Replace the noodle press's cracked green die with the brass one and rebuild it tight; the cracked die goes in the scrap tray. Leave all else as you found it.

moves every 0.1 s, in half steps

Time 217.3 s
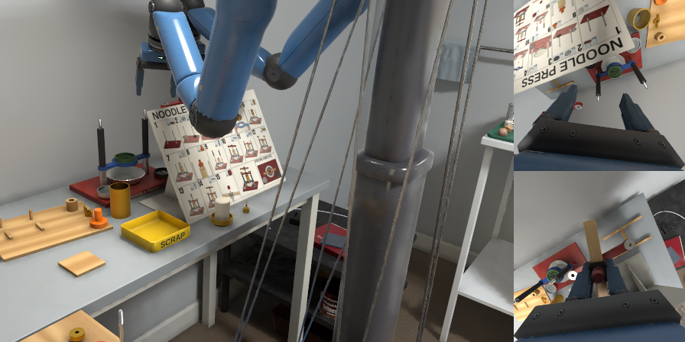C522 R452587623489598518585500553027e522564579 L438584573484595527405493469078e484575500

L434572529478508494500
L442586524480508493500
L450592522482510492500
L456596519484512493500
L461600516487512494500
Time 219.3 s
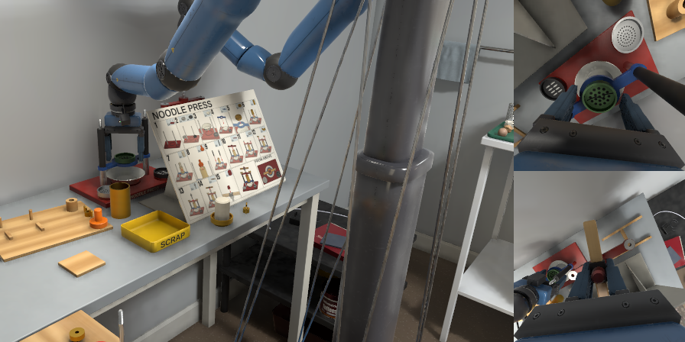C522 R452587623489598518585500553027e522564579 L416634582500600500401500489076e463556520

hold
L502498499500500500460
L502498499500500500490
L500498500500500500490
L500498500500500500490
hold
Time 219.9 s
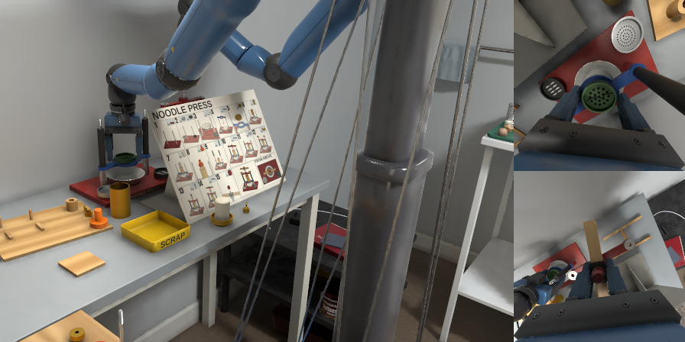C522 R452587623489598518585500553027e522564579 L416634582500600500401500489061e463556521

L503502498500500500460
L502500499501500502460
L502500499500500500490
L502500499500500500490
L500496500501500502490
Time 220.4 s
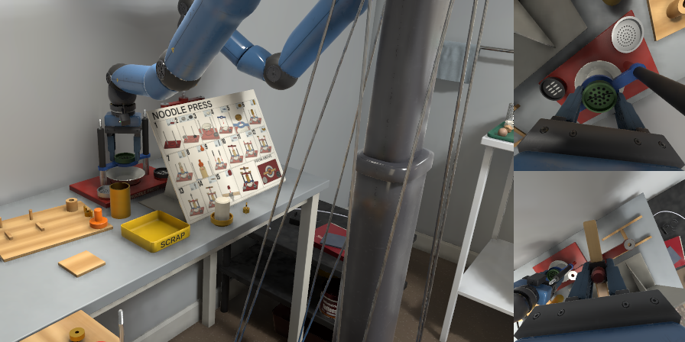C522 R452587623489598518585500553027e522564579 L416634582500600500401500489058e463556520

L500474500
L502446499500500500500
L508422490
L516414479501500502500
L532438451503502501500
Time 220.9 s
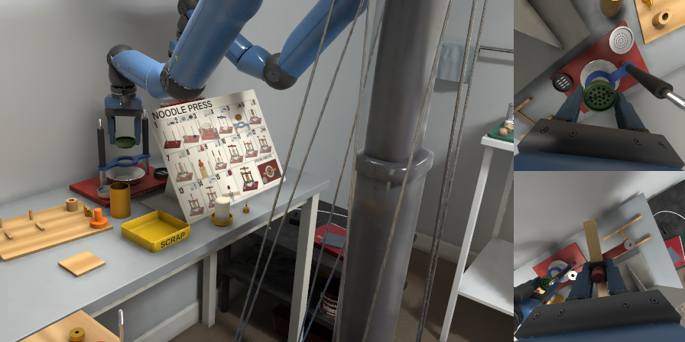C522 R452587623489598518585500553027e522564579 L417619580499600501401499489058e467561516

L541468423504502502500
L516496405
L482514397499498498500
L464524398495498496500
L465528400495498496500
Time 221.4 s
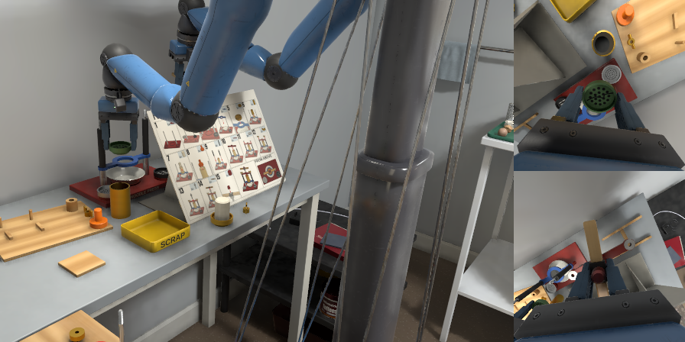C522 R452587623489598518585500553027e522564579 L418618555499600502401499489058e474573498

L491530401
L524530403498498501500
L552526410
L570524417
L577528425
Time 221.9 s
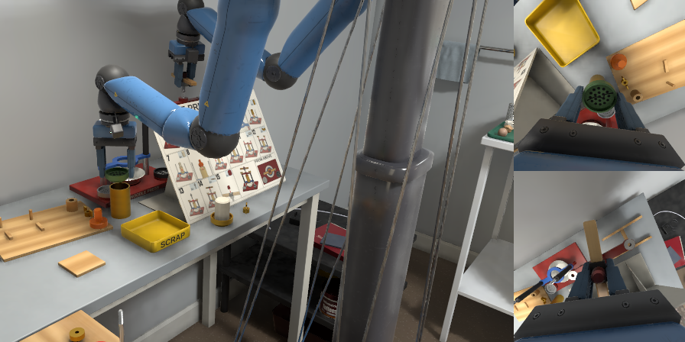C522 R452587623489598518585500553027e522564579 L426626530499600501401500488058e488580481

L578534431
L577542437
L575550442
L567546452500502500500
L555538463
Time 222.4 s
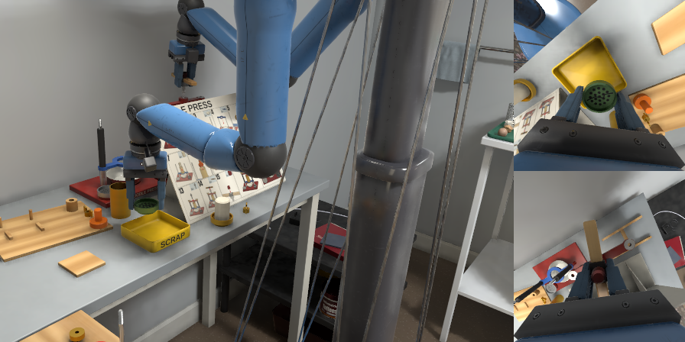C522 R452587623489598518585500553027e522564579 L446639513499600500401499488058e510582464

L532522479499500498500
L510506494
hold
L500498500
hold
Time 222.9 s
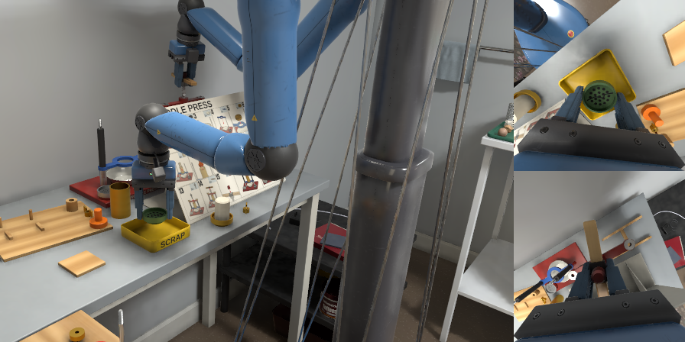C522 R452587623489598518585500553027e522564579 L450642511500600500401500488058e513581461

hold
hold
L501500502
L500506504
L500510504
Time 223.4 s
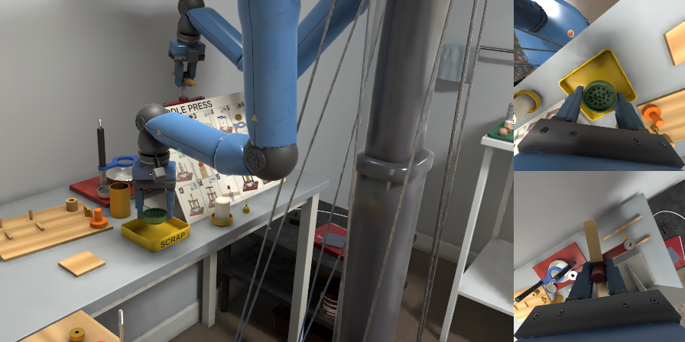C522 R452587623489598518585500553027e522564579 L450642511500600500401500488058e513581461

L501514502
L502522499
L502526499
L502528499
L500526500
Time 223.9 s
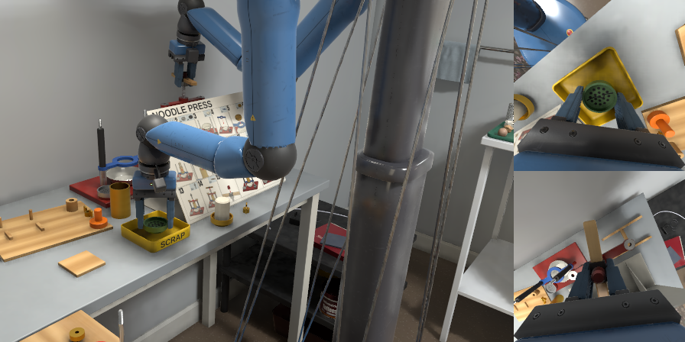C522 R452587623489598518585500553027e522564579 L451649512500600500401500488058e512581462

L500518500
L500508500500500500512
hold
hold
hold
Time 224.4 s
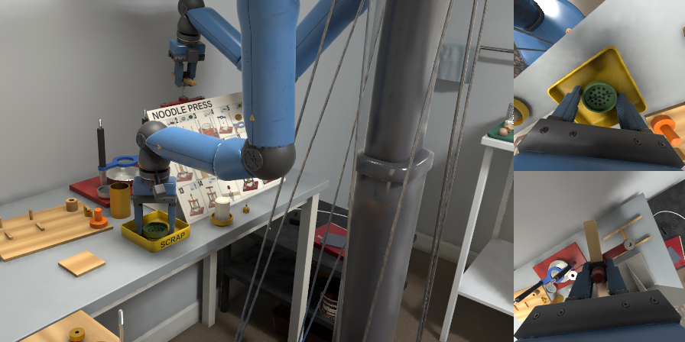C522 R452587623489598518585500553027e522564579 L450652512500600500401500488070e512581462

hold
hold
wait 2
L504474500501498502500
L515450505501494502508
L545444522500488500500
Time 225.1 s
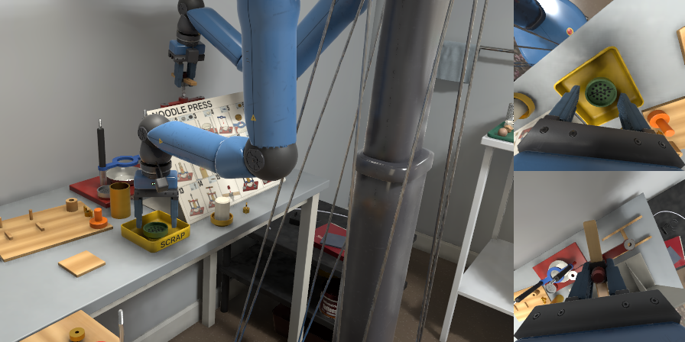C522 R452587623489598518585500553027e522564579 L452646512499600500401499486070e513581461

L574450540499486498500
L587458546500484500500
L593468548500482500500
L595478551501482497500
L593488552501484497500
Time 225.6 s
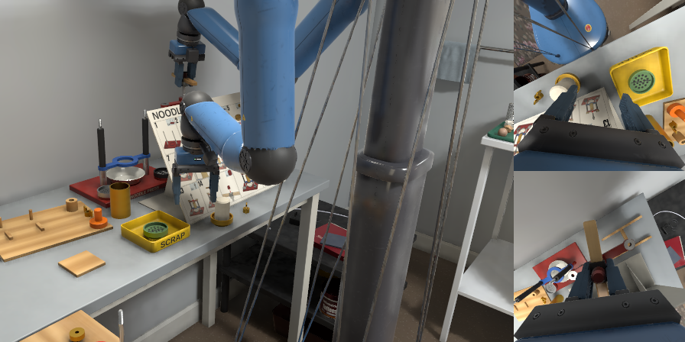C522 R452587623489598518585500553027e522564579 L472636524499600500404499473078e510580453

L582496545502486499500
L564500534502490499500
L536500518501494497500
L513500506
hold
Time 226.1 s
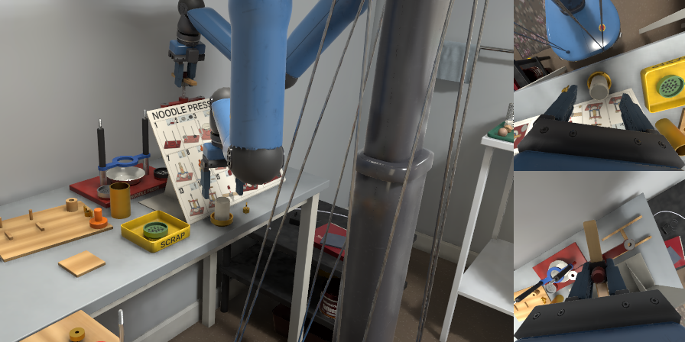C522 R452587623489598518585500553027e522564579 L488635533500600500407500463078e506581454

L500500500500500500500
hold
hold
hold
L502518499
L502538499
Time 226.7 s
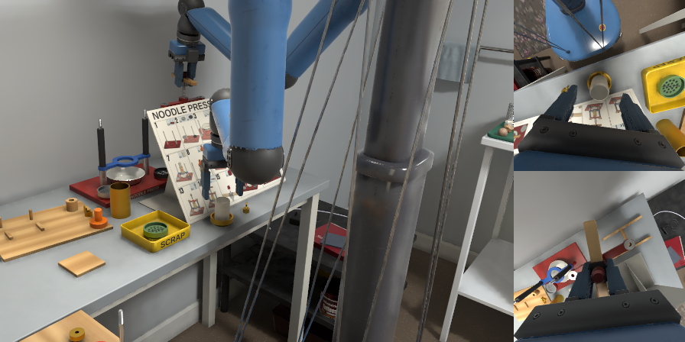C522 R452587623489598518585500553027e522564579 L488637533500600500407500463078e506581455

L500554500
L500560500
L499554498
L500542500
L502524499
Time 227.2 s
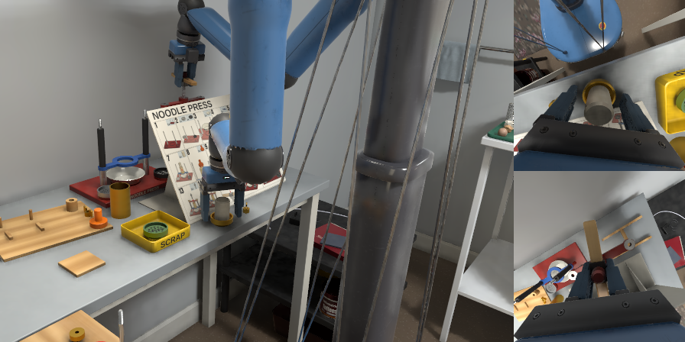C522 R452587623489598518585500553027e522564579 L488652533500600500407500463078e505581456

hold
hold
L500498500500500500460
L500500500500500500460
L500500500500500500460
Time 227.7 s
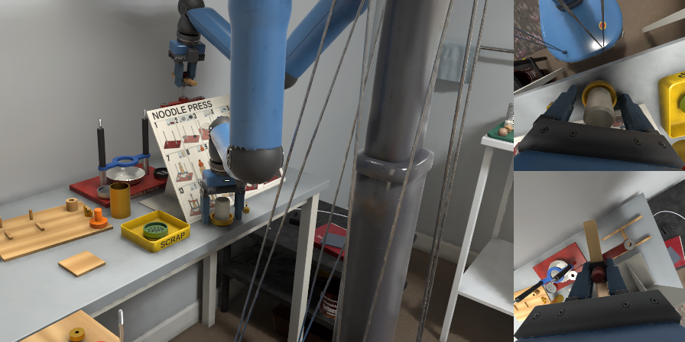C522 R452587623489598518585500553027e522564579 L488653533500600500407500463078e505581456

hold
L502498499500500500460
L502498499500500500460
L500498500500500500490
L500498500500500500490
L502498499500500500490
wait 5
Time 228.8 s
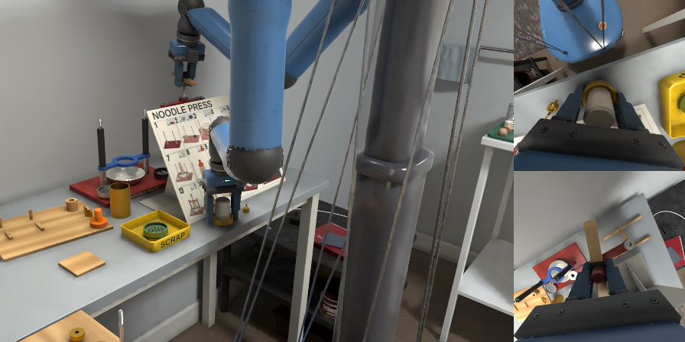C522 R452587623489598518585500553027e522564579 L488653533500600500407500463058e505581456

L500480500
L494458497
L469444486500502500500
L441438470500504500500
L424440461500504500500
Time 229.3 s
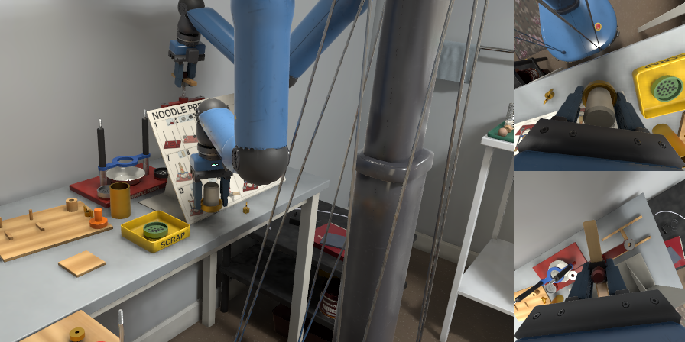C522 R452587623489598518585500553027e522564579 L481642530501600500406501465058e508581454

L416446459499506503500
L408450466499506503500
L404454478498506501500
L397460495498506501500
L396468512
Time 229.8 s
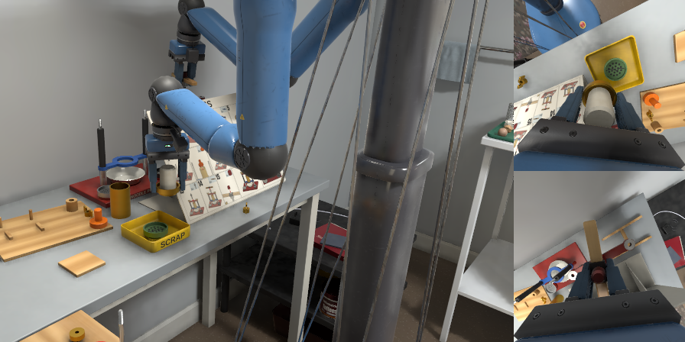C522 R452587623489598518585500553027e522564579 L453628523500600500405500470058e508582463

L396476528500504500500
L399482541501504502500
L402486550499504503500
L408488556
L418486569501504502500
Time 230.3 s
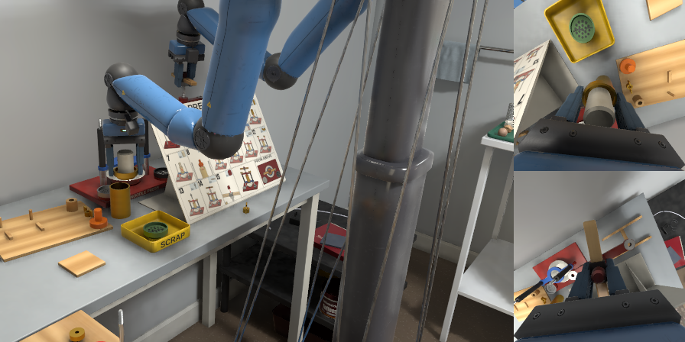C522 R452587623489598518585500553027e522564579 L428625534500600500404500473058e488580482

L434484580501506502500
L467482594500508500500
L498484603500510500500
L516488607501512502500
L519496605503510501500
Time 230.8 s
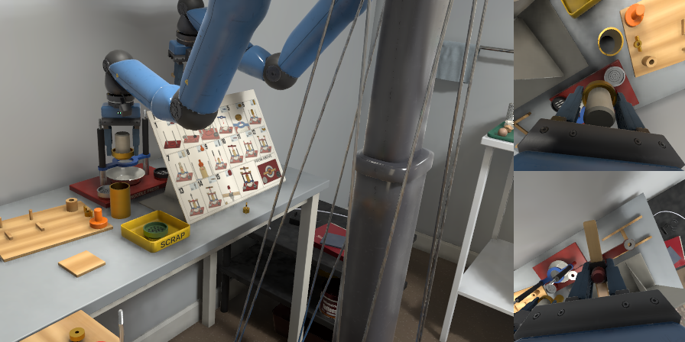C522 R452587623489598518585500553027e522564579 L421622563500600499402500482058e474572501

L504514597503510501500
L481532587502510499500
L473534565502506499500
L474524543501504502500
L486512520
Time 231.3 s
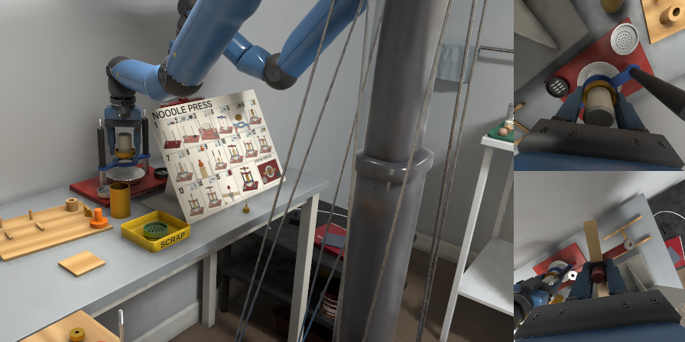C522 R451587623489598518585500553027e522564579 L416629582500600499401500489058e465558518

L498500504
hold
hold
hold
hold
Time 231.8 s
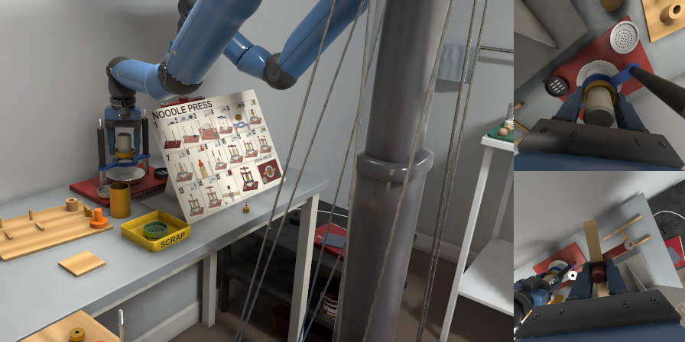C522 R452587623489598518585500553027e522564579 L416629581500600500401500489058e464558519

hold
L500498500
hold
hold
L502500499
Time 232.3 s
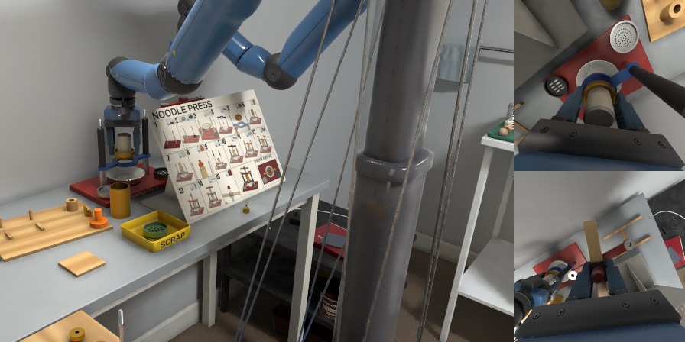C522 R452587623489598518585500553027e522564579 L416630582500600500401500489058e464557519

L500504500
L500508500
L500512500
L502514499
L502510499
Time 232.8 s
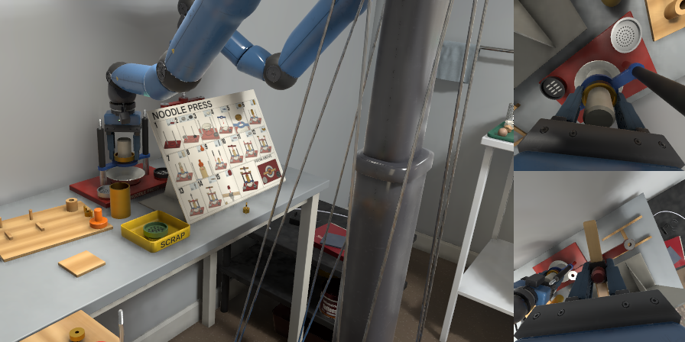C522 R452587623489598518585500553027e522564579 L416633582500600500401500489058e464556520

L502506499
hold
hold
L502500499500500500520
hold
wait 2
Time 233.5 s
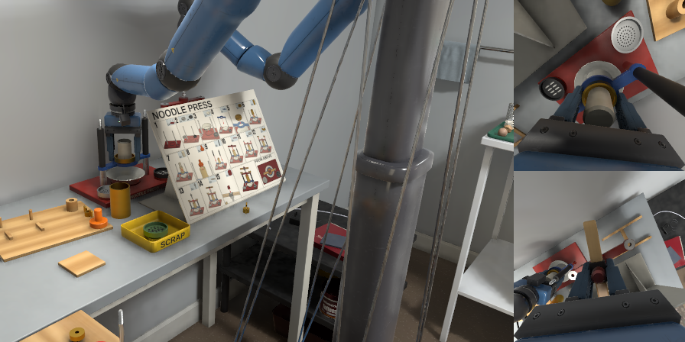C522 R452587623489598518585500553027e522564579 L416634582500600500401500489069e463556520

hold
L500500500
hold
hold
L501494497
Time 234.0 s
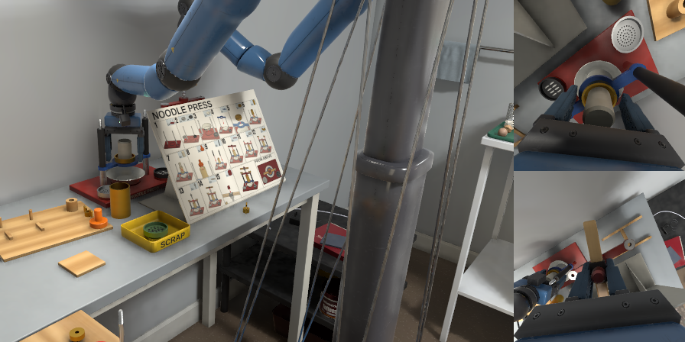C522 R452587623489598518585500553027e522564579 L416634582500600500401500489078e463556520

L502472499
L499446498
L491424489
L480416474500500500494
L460434452
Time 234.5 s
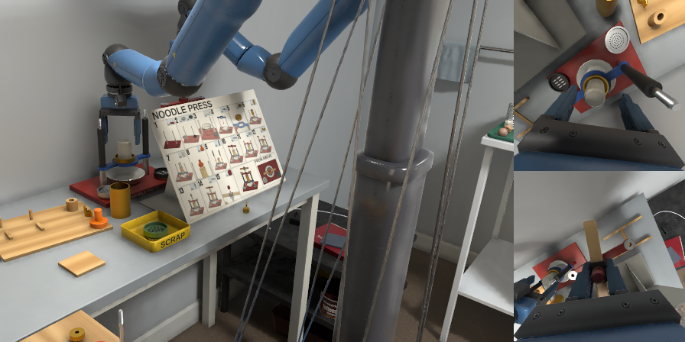C522 R452587623489598518585500553027e522564579 L414619580499600500401499489078e464559517

L446462427
L459492410
L490518404
L525538409
L551548417
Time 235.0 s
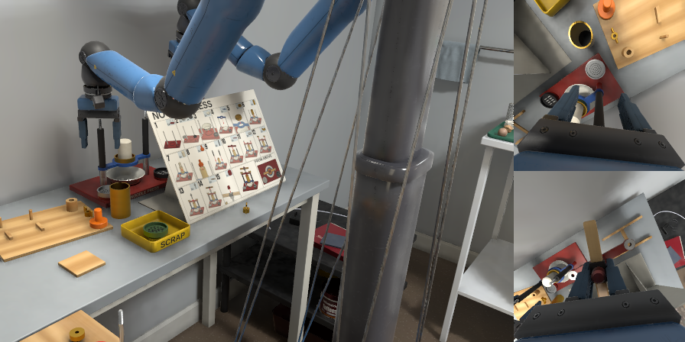C522 R451587623489598518585500553027e522564579 L408619556500600500401500489072e467568502

L561552423
L560550428
L552546437
L538536450
L521520472
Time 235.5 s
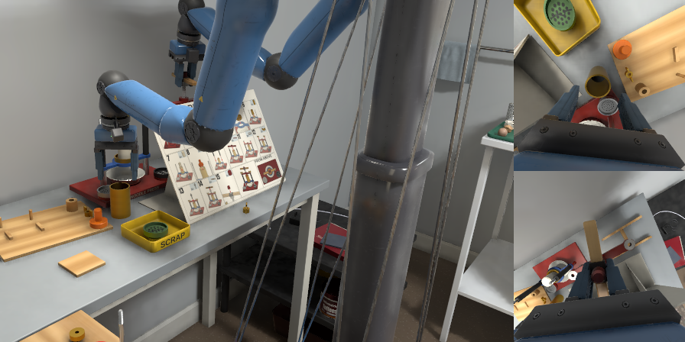C522 R452587623489598518585500553027e522564579 L423631538500600500401500489072e483579486

hold
hold
hold
hold
hold
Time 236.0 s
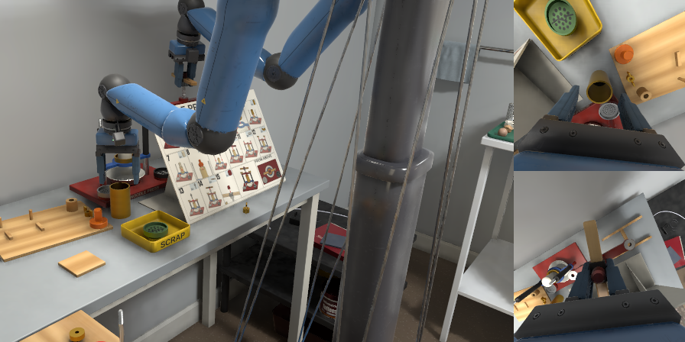C522 R452587623489598518585500553027e522564579 L423632537500600500401500489072e484579485

hold
L500508500
L500520500
L500536500
L500546500
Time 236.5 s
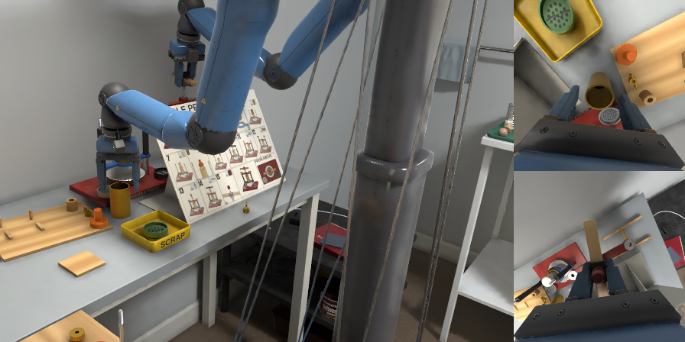C522 R452587623489598518585500553027e522564579 L423638537500600500401500489072e484579485

L502538499
L502524499
L500512500
L500502500
hold
L502498499500500500460
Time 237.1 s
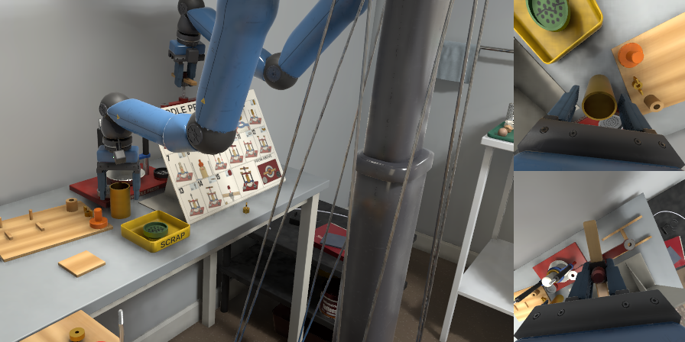C522 R452587623489598518585500553027e522564579 L423643538500600500401500489072e484579485

L502498499500500500460
L502498499500500500460
hold
hold
L500500500500500500460
L500500500500500500460
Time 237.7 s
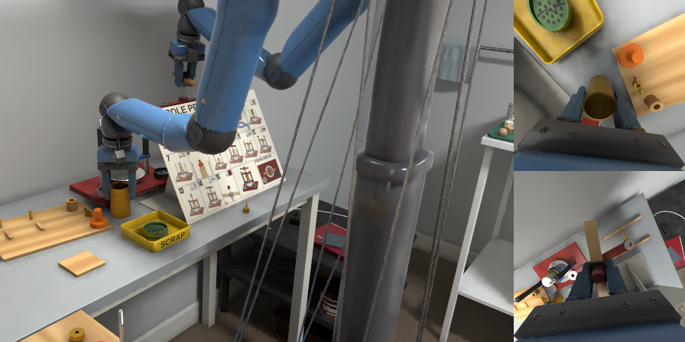C522 R452587623489598518585500553027e522564579 L423643537500600500401500489050e484579485

L500500500500500500490
L500500500500500500490
L500500500500500500490
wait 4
L500478500
L498450501
L496420509
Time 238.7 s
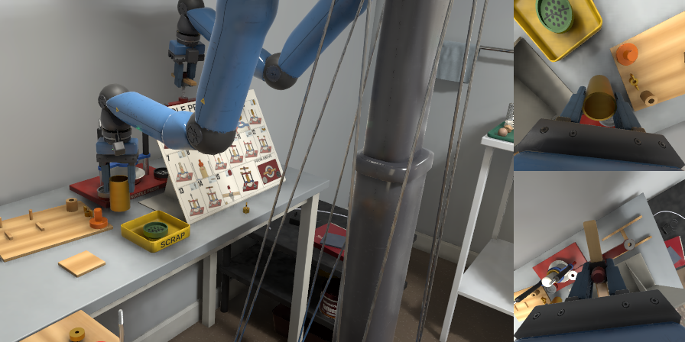C522 R452587623489598518585500553027e522564579 L423636538500600500401500489050e484579485

L496398516
L494388522
L493392527
L489406548504500502500
L486424571505500504500
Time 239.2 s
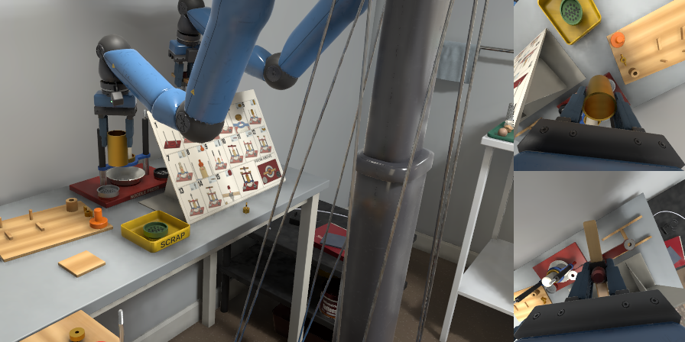C522 R452587623489598518585500553027e522564579 L420609548499600502401499489050e478576493

L487454589501500502500
L488480602496500498500
L488492607498500497500
L487496605
L490498587
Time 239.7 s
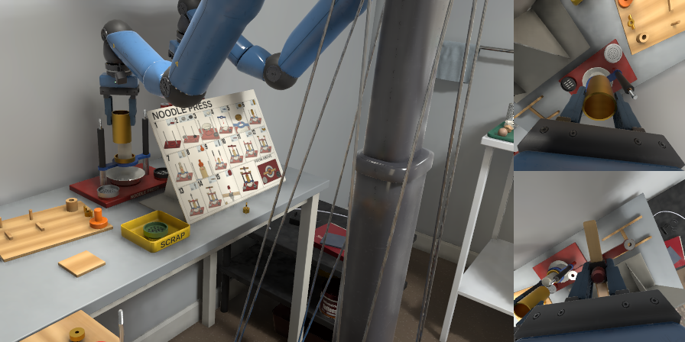C522 R452587623489598518585500553027e522564579 L416605576500600500401500489050e467563513

L494496561
L498496532
hold
hold
hold
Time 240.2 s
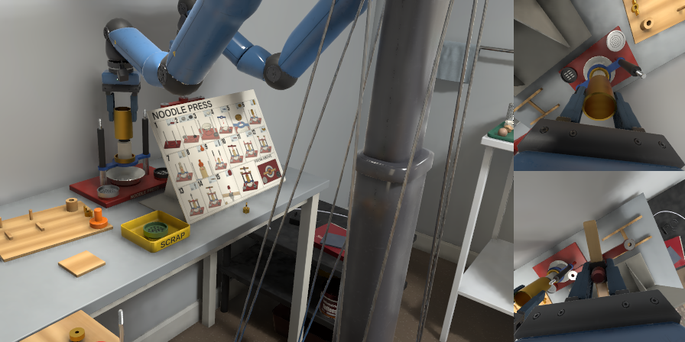C522 R452587623489598518585500553027e522564579 L416605582500600500401500489050e464558519

hold
hold
hold
L502500499
L501502497
L501508497
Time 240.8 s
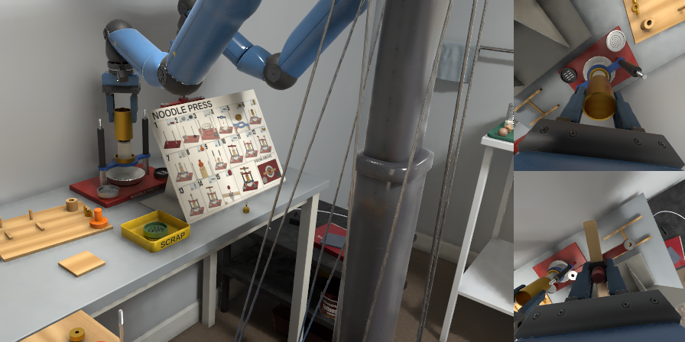C522 R452587623489598518585500553027e522564579 L416606581500600500401500489050e464558519

L502514499
L502520499
L502524499
L502538499
L502546499
